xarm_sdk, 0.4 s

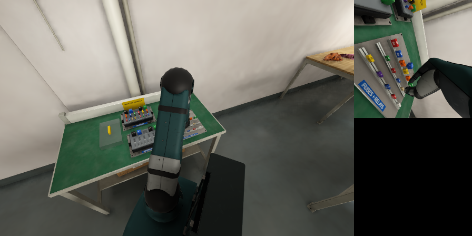R 138 -522 900, -37 -42 -83, 72 -70 3, 6, tips 15 32 125, 15 62 126, 7 43 74. Base. Head -68 46. Camera -30 98 1618, 26 -64 -72, -93 -38 0
arm.set_servo_cartesian([137.8, -521.9, 900.4, 177.9, 33.9, 44.5])
arm.set_gripper_position(51)
arm.move_thumb(15.3, 31.8, 124.5)
arm.move_index(15.3, 62.1, 125.7)
arm.move_middle(6.7, 43.1, 73.8)
base.move(0.0, 0.0, 0.0)
head.move(-67.9, 46.1)

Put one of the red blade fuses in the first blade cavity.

arm.set_servo_cartesian([95.6, -547.5, 856.0, 180.2, 38.1, 45.2])
arm.set_gripper_position(53)
arm.move_thumb(15.4, 31.5, 124.6)
arm.move_index(15.2, 61.9, 125.7)
arm.move_middle(6.6, 43.2, 73.1)
base.move(0.2, 0.0, 0.0)
head.move(-67.7, 46.0)
